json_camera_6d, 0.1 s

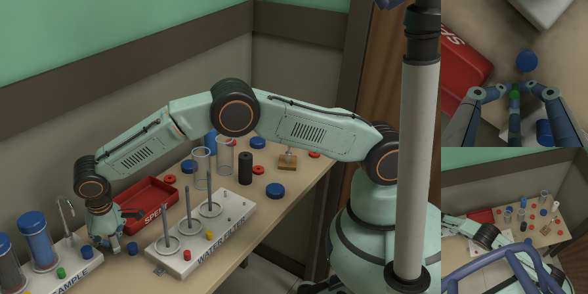R -281 251 1067, 1 73 68, -49 60 -63, 13, tips 0 -14 146, 13 7 146, -12 7 146. Base. Camera 1619, -2 -84 -54
{"arm": {"position": [-0.281, 0.251, 1.067], "rotation": [0.871, 0.324, -0.369, -0.491, 0.597, -0.635], "gripper": 0.013, "thumb": [0.000, -0.014, 0.146], "index": [0.013, 0.007, 0.146], "middle": [-0.012, 0.007, 0.146]}, "base": [0.000, 0.000, 0.000]}

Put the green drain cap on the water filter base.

{"arm": {"position": [-0.277, 0.220, 1.049], "rotation": [0.871, 0.326, -0.368, -0.491, 0.597, -0.635], "gripper": 0.000, "thumb": [0.000, 0.004, 0.136], "index": [-0.009, -0.005, 0.131], "middle": [0.010, -0.006, 0.131]}, "base": [0.000, 0.000, 0.000]}
